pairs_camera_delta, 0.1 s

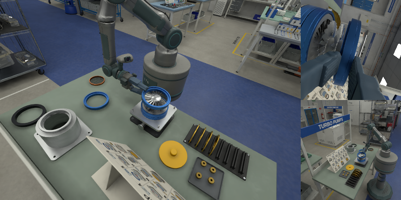R -28 -57 727, 81 50 -31, 15 -68 -71, 18. Base. Camera 647, 10 -72 -69

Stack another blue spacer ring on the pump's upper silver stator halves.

position x=-2 y=+7 z=+8 rotation rx=-1.9 ry=+1.8 rz=-2.2 grip=-18 | base forward=+0 left=+0 turn_left=+0.0
